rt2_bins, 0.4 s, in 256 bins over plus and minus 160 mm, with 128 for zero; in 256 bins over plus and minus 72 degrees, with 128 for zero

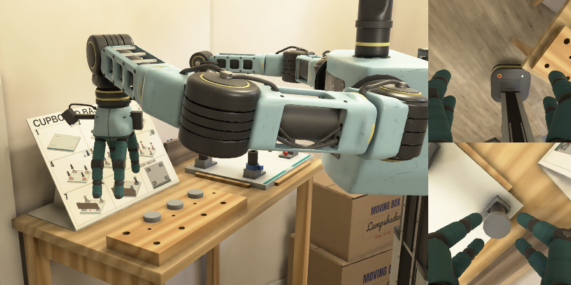R 424 -610 113, 0 0 -100, 98 21 0, 40, tips 19 -28 131, 19 28 131, -19 28 131, -19 -28 131. L 514 122 208, 0 0 -100, 0 -100 0, 112, tips 19 66 131, 19 -66 131, -19 -66 131, -19 66 131. Base. Camera 287 961 512, 6 -96 -27, -100 -6 0

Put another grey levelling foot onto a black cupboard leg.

0 143 202 137 128 128 182 164 128 128 128 128 128 128 128 128 128 128 128 128 128 128 128 128 128 128 0 128 128 128 128 128 128 128 128 128 128 128 128 128 128 128
